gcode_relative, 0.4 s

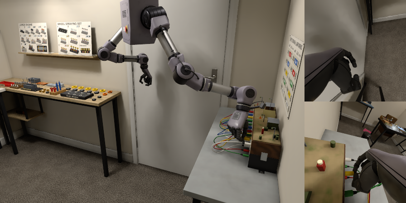R 320 -664 96, 22 -10 -97, -93 -34 -17, 0, tips 14 38 108, 21 52 110, 5 45 63, -12 43 56, -28 40 52. L 88 280 137, -48 3 -87, -87 2 48, 11, tips 15 -28 108, 22 -64 110, 5 -44 74, -11 -40 66, -27 -38 59. Base. Camera -348 -1406 646, 27 90 -35, 95 -30 -3

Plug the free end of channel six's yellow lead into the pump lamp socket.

T1 G91 G1 X6.0 Y-4.2 Z0.2
T1 M100 (index) 0.0 -1.0 -0.9
T1 M100 (little) -0.1 1.1 -1.4
T2 G91 G1 X0.0 Y0.0 Z0.0 A0.0 B0.0 C0.0 S10.7
